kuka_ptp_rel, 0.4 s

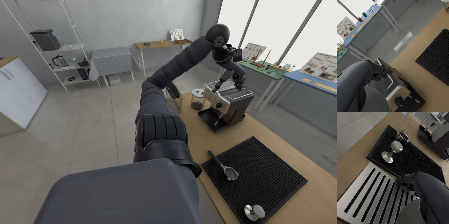R joints 53 37 -66 85 97 -68 -66, 501 -102 70, -1 4 -100, -18 98 5, 96, tips 15 -14 122, 21 112 121, 4 109 125, -12 109 121, -27 101 103. L joints -14 77 53 117 84 -95 16, 400 468 392, 0 0 -100, -100 0 0, 96, tips 15 12 123, 21 -106 124, 4 -106 125, -13 -107 122, -28 -104 102. Torso joints 844. Base. Head 80 43. Camera 65 82 660, 12 72 -68, 99 -17 0

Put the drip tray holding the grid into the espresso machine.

R: PTP_REL {A1 0.68, A2 3.65, A3 0.23, A4 8.43, A5 -6.39, A6 7.46, A7 19.89}
R: GRIP(94.2)
R: SET_index({index_x 0.6, index_y -1.2, index_z 0.9})
R: SET_ring({ring_x 0.7, ring_y -3.0, ring_z 0.6})
L: PTP_REL {A1 -0.07, A2 -0.06, A3 -0.11, A4 -0.01, A5 -0.09, A6 0.14, A7 -0.05}
SET_torso({t1 0.8})
